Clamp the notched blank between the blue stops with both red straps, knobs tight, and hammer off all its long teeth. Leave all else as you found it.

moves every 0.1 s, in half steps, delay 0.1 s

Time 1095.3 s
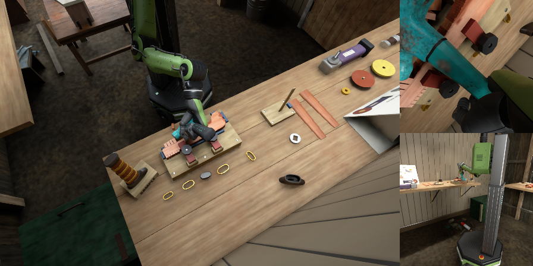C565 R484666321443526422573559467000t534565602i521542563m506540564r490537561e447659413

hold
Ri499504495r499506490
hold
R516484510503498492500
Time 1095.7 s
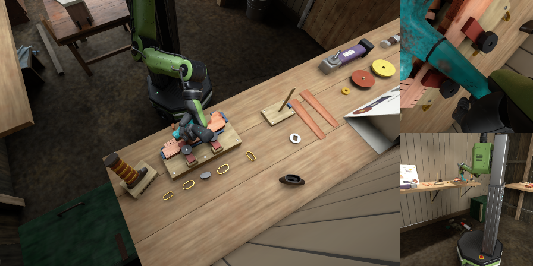C565 R484666321443527423573559466000t534565602i520542563m506540564r490537561e447659413

R582434560509510463500e558496500
R643376616518518434500e613492499
R667340661526520422500r499506491
R621362629521514442500m499509498
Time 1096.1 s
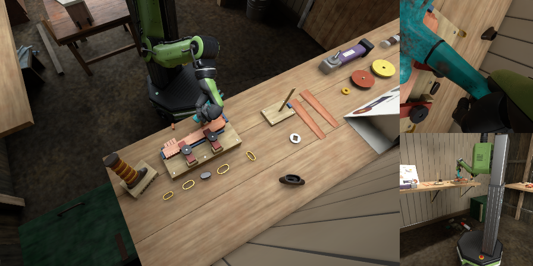C565 R507647341450554432587532462000t534565602i520542563m506540564r490537559e465656413

R501500496502494505500
R386636364482474566500
R301690311474466599500r500506491e327538500
R272660337473464597500e325520499
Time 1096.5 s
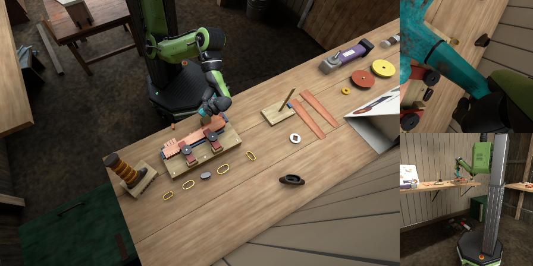C565 R497657329446539425581548467000t534565602i520542563m505540563r490537559e461657413

R415550452491484537500i500504496e437516498
R508484501497496497500
R500500494i501505497m500510499
hold
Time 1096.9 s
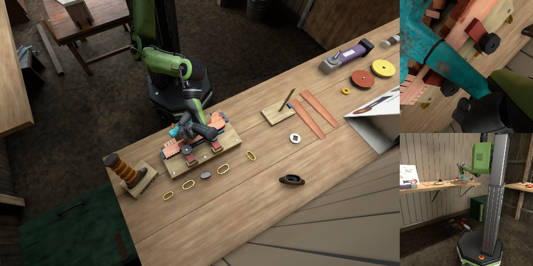C565 R484666321444525421573561468000t534565602i520541562m505539563r490537559e446659413

hold
R505498498
Ri500506497
Ri500506498m500510500
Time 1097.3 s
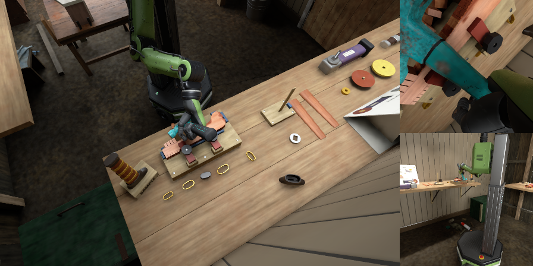C565 R483666321444524420572561468000t534565602i521541562m505539563r490537559e446659413

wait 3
Ri501507498
hold
Rm500511500
hold
R504496495r500506491
R502496494
Re496500500
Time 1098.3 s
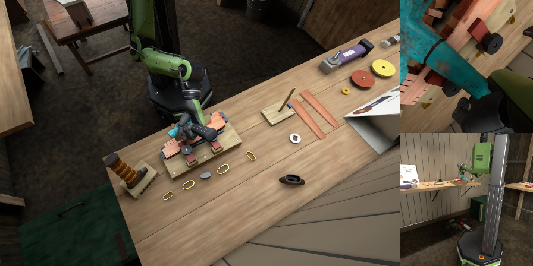C565 R483666321445524420572562468000t534565602i521541563m505539563r490537559e446658414

R503498497i500507498e496508499
Rm500511500e500518496
Re501516496
Ri501508498e501514496
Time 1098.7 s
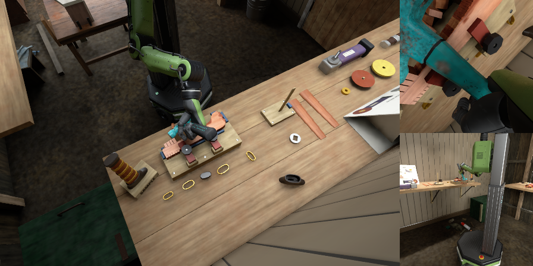C565 R483666321445524420572562469000t534565602i520541563m506539563r490537559e445657414

Re501514496
Re501514496
Re501514496
Re500514496
Ri500508499e500514496
Re500514496
Re500514496
Rm499511500e500514496
Re500514496
Re500514496
Re500514496
Ri501508498e500514496
Re500514496
Rr500506490e500514496
Re500514496
Re500514496
Re500514496
Re500514496
Re500514496
Re500514496
Re500514496
Rm500510500e500514496
Re500514496
Re500514496
R502496494
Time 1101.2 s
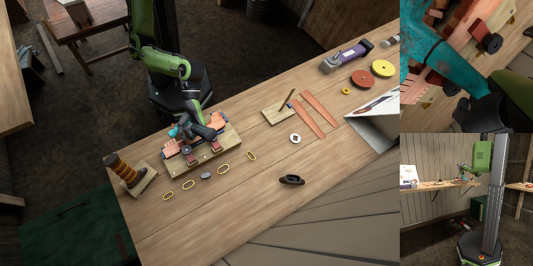C565 R483666321445524420572562469000t534565602i521542563m505540564r490538560e445657414

hold
Rr499505489
R504498495500498496500
hold
hold
hold
hold
hold
hold
hold
hold
hold
hold
hold
hold
Rr500506490
hold
hold
hold
hold
hold
Rm500510499
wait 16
Rm499510499
hold
hold
hold
hold
hold
hold
hold
hold
Ri500508498
hold
hold
R504496495
Rr499505489
hold
hold
hold
hold
Rm500510499
Ri501508498
hold
hold
hold
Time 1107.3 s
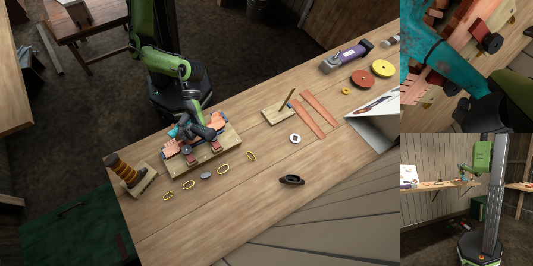C565 R483666321444525421572562469000t534565602i521541563m506539564r490537559e445657414

hold
hold
Rr500506490
hold
hold
hold
Rm500510500
hold
hold
hold
hold
hold
hold
hold
hold
hold
hold
hold
hold
Rm499510500
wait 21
Rm500510500
hold
hold
hold
hold
hold
hold
R583446552511510466500r499506490
R655394611522520434500
R688348656532524420500
R649358651532518435500i500507497
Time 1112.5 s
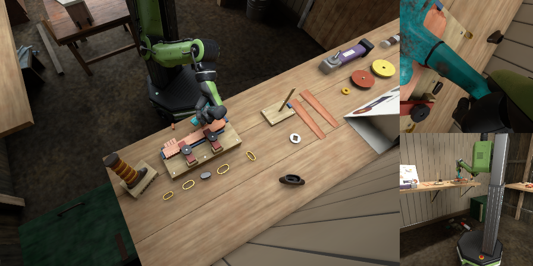C565 R508651339450552431586538466000t534565602i521543565m506540564r490537558e465655415

R529468526507496492500
R404608379482474555500m499510499r499506491
R312676311468464591500r499506491
R269658323467462594500
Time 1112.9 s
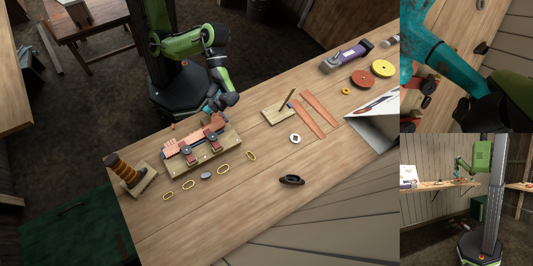C565 R496661327447535423578555472000t534565602i521543565m506540565r490537559e455657414

R362574417i500507496
R502490511503500499500r499506486
R492502493i500505495m500509497r499505489
R491504490e491502501
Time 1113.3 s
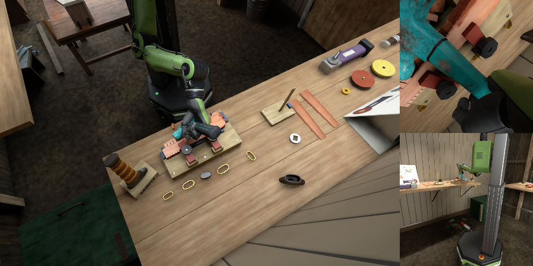C565 R486666321446525419572563471000t534565602i521543565m505541565r490538561e447656414

R493502495m500508497e494508500
Rm499508497e497518497
hold
Ri500505495
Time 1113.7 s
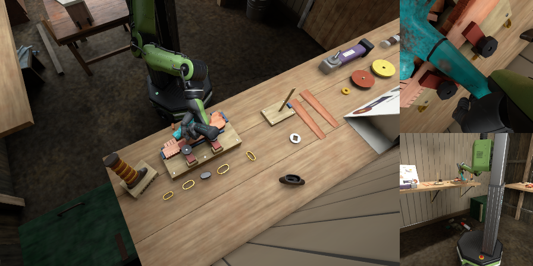C565 R486666321446525419573562471000t534565602i521543564m505540564r490537560e447655414

Rm500508497
R539470532506504483500i500505495
R611420586516516451500
R662370639526522429500i500505494
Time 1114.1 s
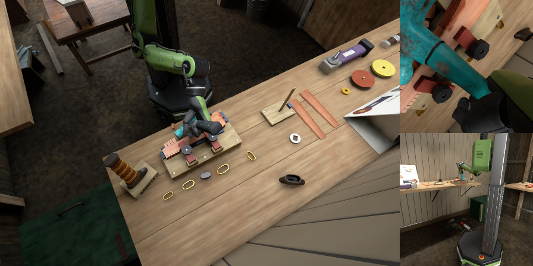C565 R495660328447537424580551469000t534565602i521542564m506540563r490537558e454655415

R666344668532524424500
R578420584517508466500m499509498
R450558433492484533500
R338660327474468582500
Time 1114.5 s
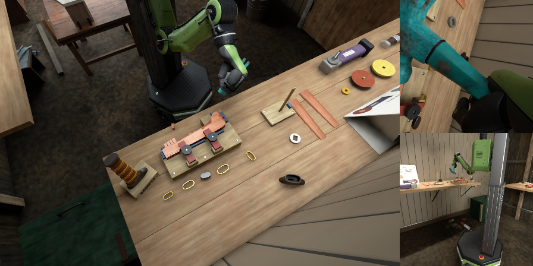C565 R515644347454557432589532467000t534565602i520542563m505539563r490537558e471652416

R273670312468462597500
R310612374476468576500r500507492
R495498502500494506500i500505495
R496496492496496500500
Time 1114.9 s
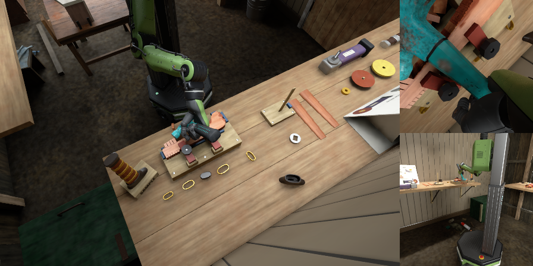C565 R486666321447524419572564472000t534565602i521542563m505540563r490537560e447655414

R489504489
R492502493
R495502496499494504500
hold
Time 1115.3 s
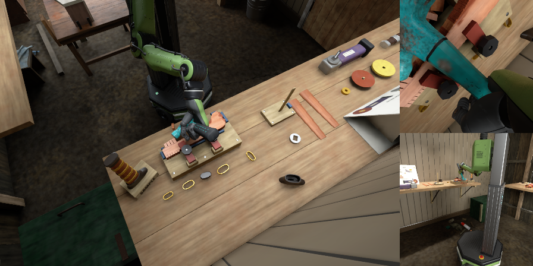C565 R486666321446525420573562471000t534565602i520542563m505539563r490537560e447655414

R516486510502498494500m500510499
R584440561513510464500
R650388619524522434500
R672348665533526422500
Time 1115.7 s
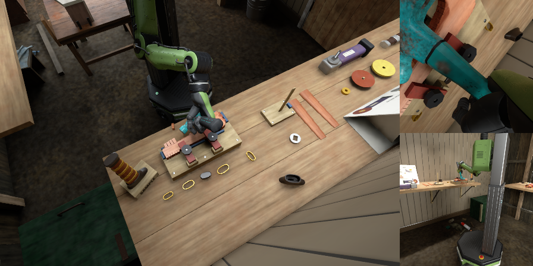C565 R500657332448544427583546468000t534565602i520542563m505539563r490537559e458655415

R624372637527518444500
R504498499504494506500
R387628362483472564500
R299678311472462594500
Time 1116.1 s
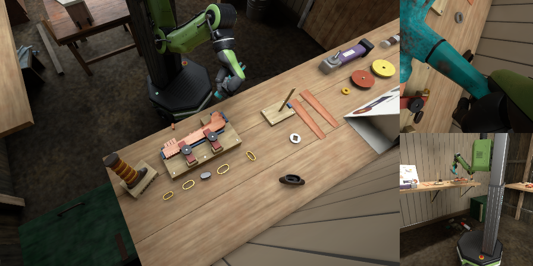C565 R505653336449546427584546470000t534565602i520542563m505539563r490537559e462654415

R269652334470460593500
R400552442487480540500m500510500
R502490505498498499500r499506488
R490504492r499506491
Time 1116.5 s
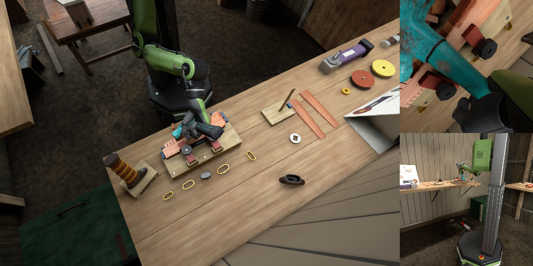C565 R486666321446525419572564472000t534565602i521542563m506540564r490537560e447655414

hold
R498502495
Ri500504495
R501498498502496501500
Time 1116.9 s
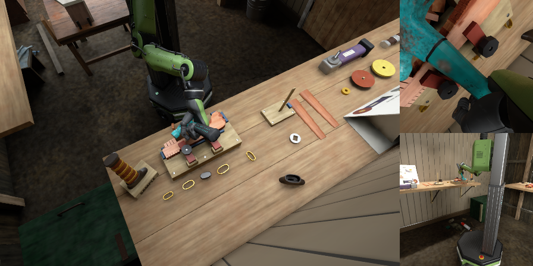C565 R486666321446526420572563471000t534565602i520542563m506540564r490537560e448655414

R558462540509506476500
R628412598519518443500
R669364649528526425500
R657350664533524427500
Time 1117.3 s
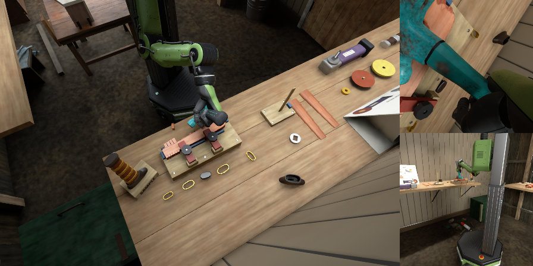C565 R506653337449550430585541468000t534565602i521542563m506540564r490537559e462654415

R554446556514504480500m499509499e552486504
R428582407489480543500
R322662319471466585500
R270660321469462595500
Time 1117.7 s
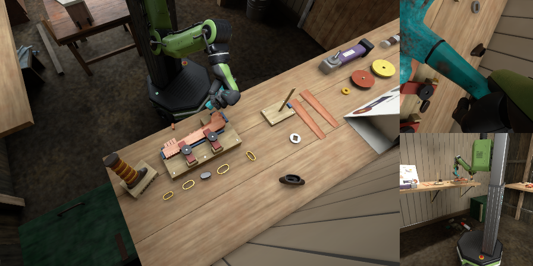C565 R498660329447538424580553471000t534565602i521542563m505540563r490537559e456655415

R331590393477470568500
R512488513502496501500
R505492498497498497500i501505495m500510499
hold
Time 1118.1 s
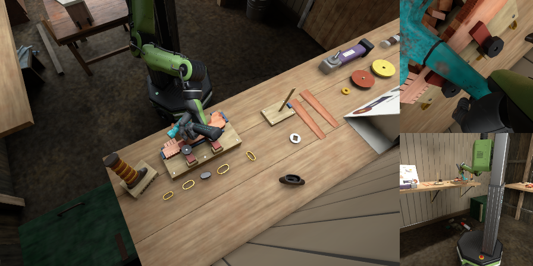C565 R485666321447523419571565472000t534565602i520541562m505539563r490537559e447655414

hold
Ri500506496
hold
R542476524506504483500
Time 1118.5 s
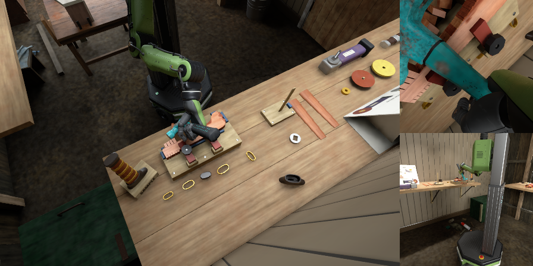C565 R484666320446524419571564471000t535564602i521541562m505539563r490537559e446655414

R614428578518516451500
R669376630528526425500i500506496e632486506
R675342667532528418500i500506496
R604398611
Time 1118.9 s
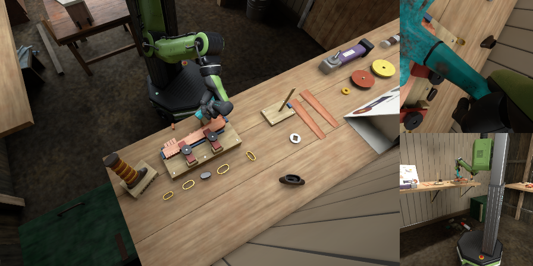C565 R507652338450551430586540467000t535565602i521541563m506539563r490537558e459653415

R477524464498490516500m500510500
R363644345477470573500
R291672316470462593500i500506496r499506492
R285632354470462587500
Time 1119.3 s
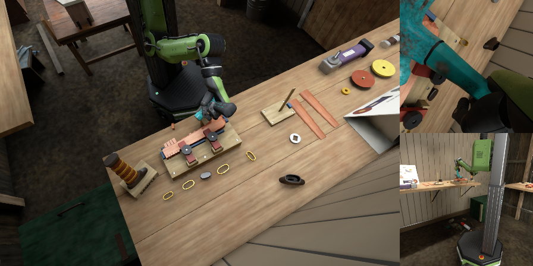C565 R497660328447537423579554472000t534565602i521542563m506539563r490537559e460654415

R439530469492486527500m499510500
R503492499496496499500
R491504490
R493502491m499509498
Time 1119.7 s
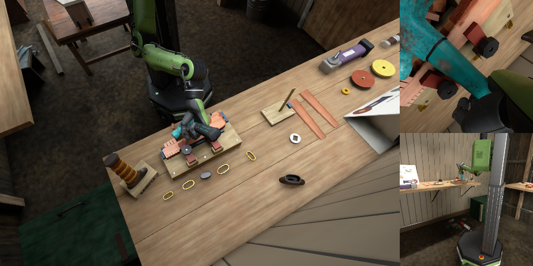C565 R486666321446525419572563471000t534565602i521542563m506540565r490537561e447655414

R495502496
hold
R502496501500496500500
R564456545510508474500r499506489
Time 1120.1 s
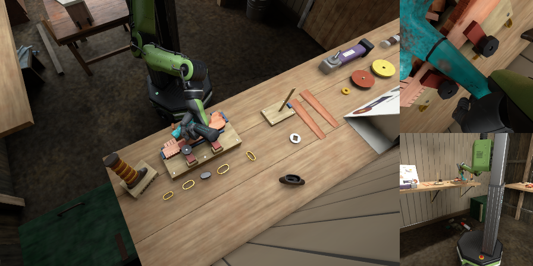C565 R486666321446525420573562471000t534565602i521542563m505540564r490537561e447655414

R635404603520520439500
R672356653529526421500m500509498
R652350662532524429500i499505495e639466510
R543454546513502483500
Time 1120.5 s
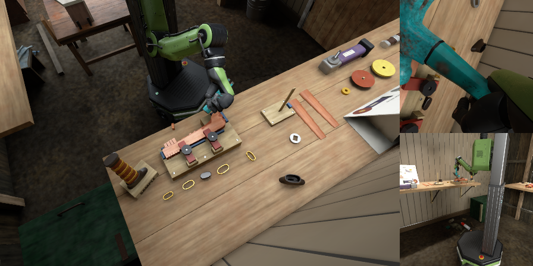C565 R511647343452556433588534465000t534565602i521542563m505540564r490537559e462653415

R419598396488478549500e433526492
R320670312472464588500
R272658322469460595500i500505495r500506491
R346586409482474561500
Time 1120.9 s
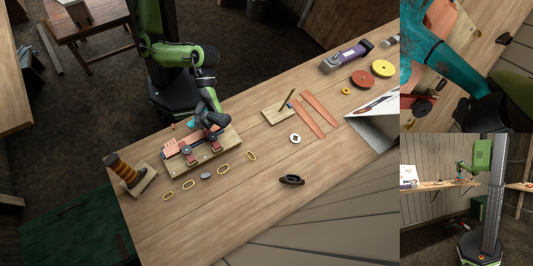C565 R485667319447525419573563472000t534565602i520542563m506540564r490537563e447655414

R526480527506500496500r500505487
R495498485496494499500r499506489 B500500499
Re491502501
Re489508500
